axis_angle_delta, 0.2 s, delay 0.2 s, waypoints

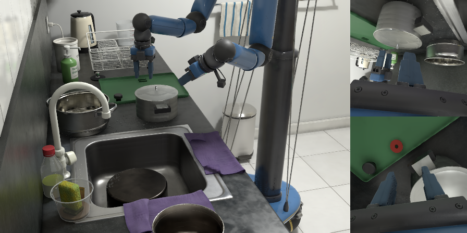R 533 51 1029, 0 1 -100, -91 42 0, 49. L 432 308 1085, 49 -59 -64, 76 65 0, 0. Base. Camera 806 1721 1630, -21 -88 -43, -97 24 -1

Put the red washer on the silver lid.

right position: 0.9 -4.0 -4.5; rotation: 0.00 -0.01 1.00 18.9
left position: 0.0 0.1 0.0; rotation: -0.52 0.69 0.51 0.7; gripper: 0.0
base: 0.0 0.0 0.0
